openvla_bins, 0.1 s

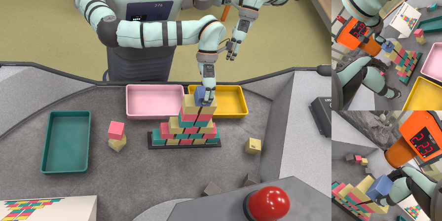R 126 -54 869, -12 52 84, 7 85 -52, 45, tips 13 11 104, 18 68 105, 3 68 105. L 231 -215 943, -13 53 84, 25 -80 54, 63, tips 13 -1 105, 18 -77 105, 4 -77 105. Base. Camera 1031, 13 -53 -84

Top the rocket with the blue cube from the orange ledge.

128 128 128 128 128 128 147 128 124 128 128 131 128 128 130 128 128 128 128 128 128 128 198 128 128 128 128 128 128 128 128 128 128 128 128
